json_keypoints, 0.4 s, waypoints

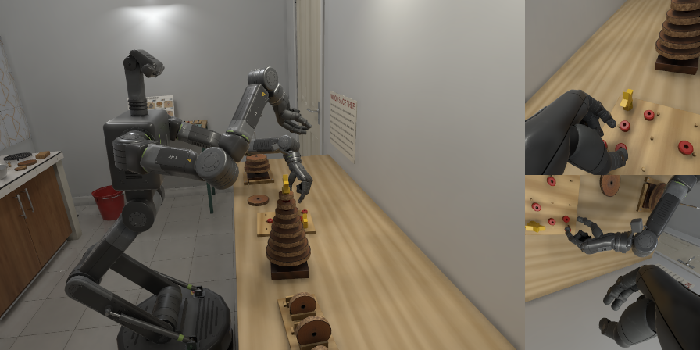R 598 -196 374, 86 -12 -50, -22 80 -56, 18, tips 15 30 124, 23 64 126, 6 63 126, -10 40 66, -21 39 59. L 569 -119 85, -31 -26 -91, -64 77 0, 20, tips 15 -22 125, 15 -72 126, 6 -43 74, -10 -41 66, -21 -39 59. Base. Camera 372 -1275 628, 6 93 -35, 99 -9 -6
{"right": {"points": [494.7, -182.0, 434.2, 601.8, -211.2, 384.8, 593.3, -180.9, 363.3], "thumb": [15.5, 30.3, 124.3], "index": [23.4, 63.7, 125.5], "middle": [6.1, 63.1, 125.6], "ring": [-9.6, 40.5, 65.7], "little": [-21.3, 38.9, 59.4]}, "left": {"points": [607.0, -88.5, 194.8, 556.6, -104.0, 85.2, 582.2, -134.6, 85.0], "thumb": [15.2, -22.5, 124.5], "index": [15.4, -71.5, 125.7], "middle": [6.2, -43.3, 73.8], "ring": [-9.8, -40.7, 66.3], "little": [-21.3, -39.5, 59.1]}, "base": [0.0, 0.0, 0.000]}

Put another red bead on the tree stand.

{"right": {"points": [494.8, -182.2, 434.6, 601.9, -211.4, 385.2, 593.5, -181.1, 363.7]}, "left": {"points": [606.1, -86.9, 181.6, 556.5, -103.3, 71.7, 582.5, -133.6, 71.7]}}
